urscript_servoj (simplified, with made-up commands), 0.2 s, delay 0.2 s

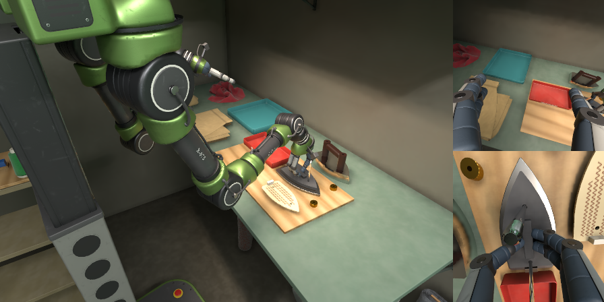R joints -10 18 87 -13 -68 -160, 637 -151 955, -1 0 -100, -99 17 0, 10, tips 0 -15 144, 12 12 146, -12 12 146. L joints 14 9 142 52 -100 90, 550 223 1259, 82 0 -58, 0 -100 1, 126, tips 0 75 145, 12 -74 147, -12 -74 147. Torso joints 728. Base. Camera -109 -708 1646, 49 68 -55, 79 -61 -4
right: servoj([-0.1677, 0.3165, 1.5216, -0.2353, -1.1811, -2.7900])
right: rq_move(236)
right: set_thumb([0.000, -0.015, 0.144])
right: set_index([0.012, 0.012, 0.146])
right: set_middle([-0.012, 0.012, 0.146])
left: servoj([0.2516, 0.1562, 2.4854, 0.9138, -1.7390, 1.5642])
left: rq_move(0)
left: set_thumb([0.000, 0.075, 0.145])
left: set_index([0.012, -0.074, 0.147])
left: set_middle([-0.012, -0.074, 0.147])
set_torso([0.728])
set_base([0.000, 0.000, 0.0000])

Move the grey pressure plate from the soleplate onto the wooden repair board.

right: servoj([-0.1679, 0.3170, 1.5489, -0.2358, -1.2045, -2.7961])
right: rq_move(255)
right: set_thumb([0.000, 0.013, 0.128])
right: set_index([0.012, -0.009, 0.136])
right: set_middle([-0.012, -0.009, 0.136])
left: servoj([0.2535, 0.1538, 2.4893, 0.9157, -1.7399, 1.5646])
set_base([0.000, 0.000, -0.0001])
